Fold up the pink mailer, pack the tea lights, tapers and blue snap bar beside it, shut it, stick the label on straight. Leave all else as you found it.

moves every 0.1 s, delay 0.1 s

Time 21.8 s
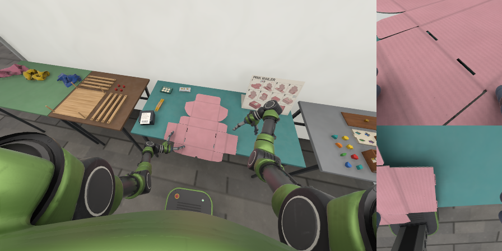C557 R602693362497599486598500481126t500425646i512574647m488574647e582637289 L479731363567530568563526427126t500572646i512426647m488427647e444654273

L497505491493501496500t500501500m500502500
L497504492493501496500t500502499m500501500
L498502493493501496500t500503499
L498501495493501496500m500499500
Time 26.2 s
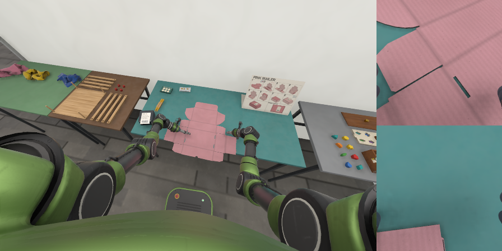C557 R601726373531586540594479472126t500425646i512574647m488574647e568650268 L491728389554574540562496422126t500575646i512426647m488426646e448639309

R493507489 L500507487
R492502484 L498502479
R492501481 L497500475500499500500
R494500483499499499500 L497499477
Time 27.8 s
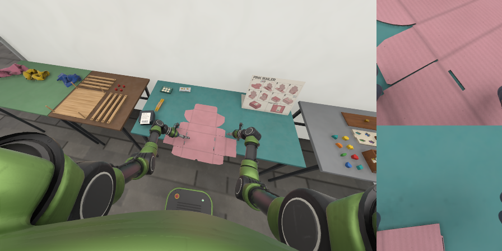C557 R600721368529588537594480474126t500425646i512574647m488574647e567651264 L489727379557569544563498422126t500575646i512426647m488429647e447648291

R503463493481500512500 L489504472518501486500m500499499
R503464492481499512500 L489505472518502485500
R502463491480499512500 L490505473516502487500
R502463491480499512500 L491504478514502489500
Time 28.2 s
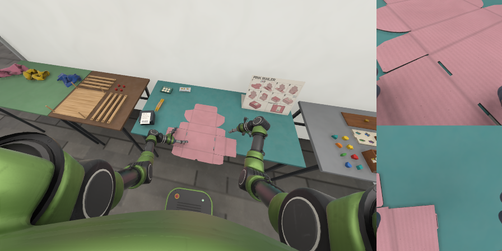C557 R601709366517597518597488478126t500425646i512574647m488574647e572648273 L486728370568548555561504421126t500575646i512426647m488426647e444651282

R502465492480500512500 L494503484510501492500
R502467492482500511500 L496501491
R501474493485500509500
R501482495490500506500
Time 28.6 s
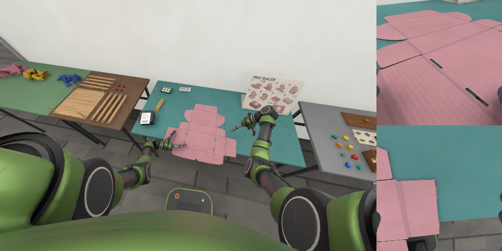C557 R601697363502600495598497480126t500425646i512574647m488574647e579641284 L483729365573533560561507421126t500575646i512426647m488426647e442652282

R500490497
hold
L500499499
hold
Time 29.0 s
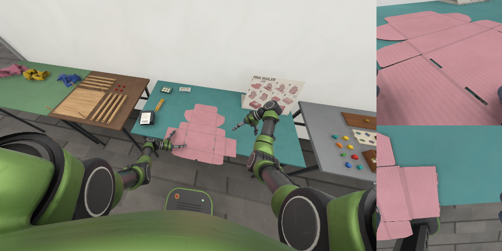C557 R601693361497599487598500480126t500425646i512574647m488574647e581638288 L483729364573532560561507421126t500575646i512426647m488426647e442652281

hold
L501505499501499500500
L501510498501498501500
L502511497504497503500
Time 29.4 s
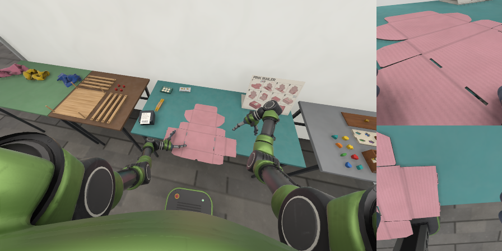C557 R601693361497599487598500480126t500425646i512574647m488574647e581638288 L483729364573532560561508421126t500575646i512426647m488426647e442652282

L502507497506498505500
L502503497509498508500
L502502496511497510500
R500500499 L502502496513496510500
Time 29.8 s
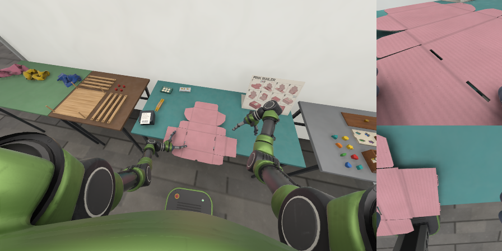C557 R601693362497599487598500480126t500425646i512574647m488574647e581638288 L484731364570531564562516424126t500575645i512426647m488426646e443652280

L502502496513496510500
L502502497513495510500
L502502497513494509500
L502503497513493509500
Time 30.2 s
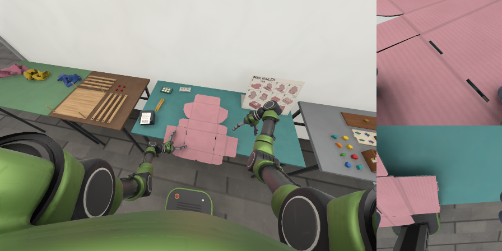C557 R601693362497599487598500480126t500425646i512574647m488574647e581638289 L484730364566529570563530428126t500575646i512426647m488425646e445654271

L502503497513493508500m500501501
L502503498513492508500
L502502498514491507500t500501500
L501502498514490506500m500502501
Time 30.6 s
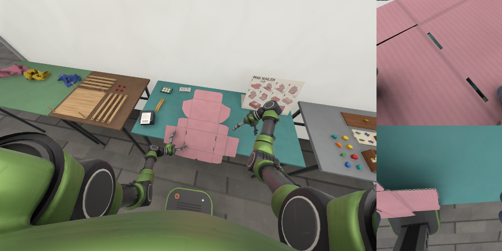C557 R601693362497599487598500480126t500425646i512574647m488574647e581638289 L484729363559524577564544437126t500574646i512426647m488425646e447655263

L502502499514490505500m500502501
L502502499513490505500
L502502499513490504500t500501499
L502502500511491503500m500503501
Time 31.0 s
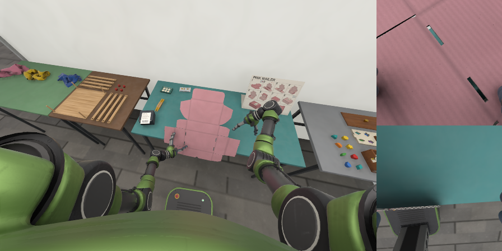C557 R601692362497599487598500480126t500425646i512574647m488574647e581638289 L484728361550514586567557452126t500575646i512426647m488425647e447656256

L501501502509493502500
hold
L500501504503497501500t500501500m500504501
hold
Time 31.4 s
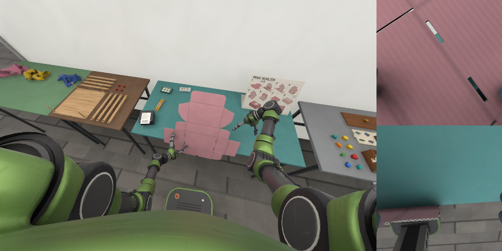C557 R601692362497599487598500480126t500425646i512574647m488574647e581638289 L484728359544508589568561461126t500575645i512426647m488425646e447656253

hold
hold
R481501506492499502500
R462503512486497504500 Lt500498501m500503501
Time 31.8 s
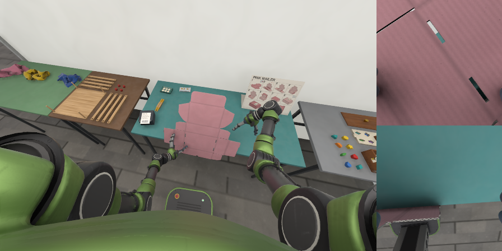C557 R601693362497599487598500480126t500425646i512574647m488574647e581638289 L484729359544508590568562461126t500577645i512426647m488426646e447656252

R446503516482496505500
R441503516483497505500
R439502515488498504500 Lt500498501
R439501513493499502500 Lt500497501
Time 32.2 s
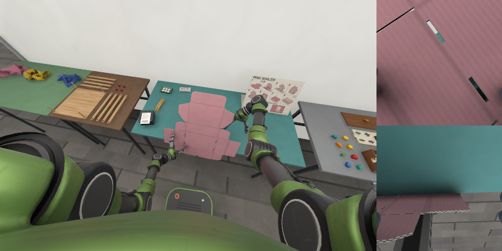C557 R584694366493594467599502484126t500425646i512574647m488574647e578631300 L484729359544508590568562461126t500577645i512426647m488426646e447656252

R439500512 Lm500504502
R442499510 L501500506
R453498505501500500500 L501499507500500500500t500496502
R468498500503500500500 L500500508498502499500
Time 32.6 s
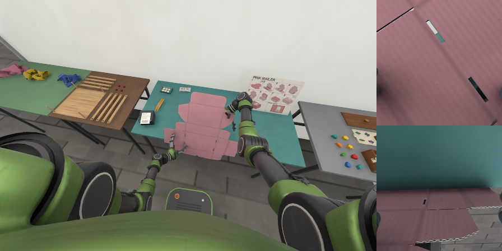C557 R563693371492593463599502484126t500425646i512574647m488574647e570628305 L484729359544508590568562461126t500576645i512426647m488425646e447656252

R483499497504499500500 L500500509495503499500
R493500497505499500500 L500500510493504498500m500505502
R499504502506499500500 L500501510491505498500
R501509507506499499500 L499502511490507497500
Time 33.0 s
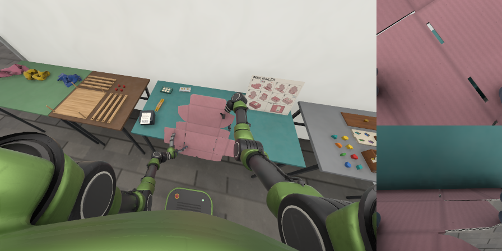C557 R557693371493594467599503485126t500425646i512574647m488574647e566632302 L485729360547512587567559455126t500576645i512426647m488425646e448656254

R502513510506499499500 L499503512488507496500t500496501m500506502
R502515511506499499500 L499505513487507494500
R502517510507499499500 L499506512486507493500
R501519509507499499500 L499507512486506493500t500495502
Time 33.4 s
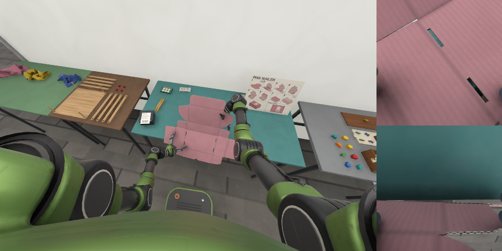C557 R558696374493596473599503486126t500425646i512574647m488574647e566632302 L484729361556521580564551442126t500576645i512426647m488425646e447656259

R499521508506498499500 L499508511486505492500m500507503
R497522507506498499500 L499509510486504492500
R496522506506498498500 L499510509486504491500
R495523504506498498500t500498499 L499510508486503491500t500494503
